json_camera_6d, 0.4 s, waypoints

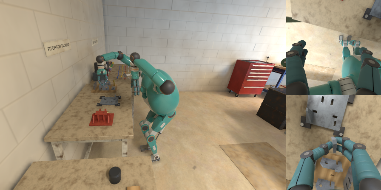R -389 -109 1306, 6 97 26, -92 15 -37, 1, tips 0 -8 143, 12 10 146, -12 11 147. L -65 -41 1001, -5 90 43, -31 -42 85, 126, tips 0 75 145, 12 -74 147, -12 -74 147. Base. Camera 619, 5 -90 -43
{"right": {"position": [-0.389, -0.109, 1.306], "rotation": [0.391, 0.215, -0.895, -0.919, 0.151, -0.365], "gripper": 0.001, "thumb": [0.000, -0.008, 0.143], "index": [0.012, 0.010, 0.146], "middle": [-0.012, 0.011, 0.147]}, "left": {"position": [-0.065, -0.041, 1.001], "rotation": [-0.950, 0.089, -0.301, -0.309, -0.422, 0.852], "gripper": 0.126, "thumb": [0.000, 0.075, 0.145], "index": [0.012, -0.074, 0.147], "middle": [-0.012, -0.074, 0.147]}, "base": [0.000, 0.000, 0.000]}

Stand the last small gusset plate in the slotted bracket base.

{"right": {"position": [-0.374, -0.078, 1.268], "rotation": [0.143, 0.202, -0.969, -0.989, -0.005, -0.147], "gripper": 0.000, "thumb": [0.000, 0.015, 0.130], "index": [0.012, -0.017, 0.130], "middle": [-0.012, -0.016, 0.132]}, "left": {"position": [-0.065, -0.041, 1.001], "rotation": [-0.950, 0.088, -0.301, -0.309, -0.423, 0.852], "gripper": 0.126, "thumb": [0.000, 0.075, 0.145], "index": [0.012, -0.074, 0.147], "middle": [-0.012, -0.074, 0.147]}, "base": [0.000, 0.000, 0.000]}
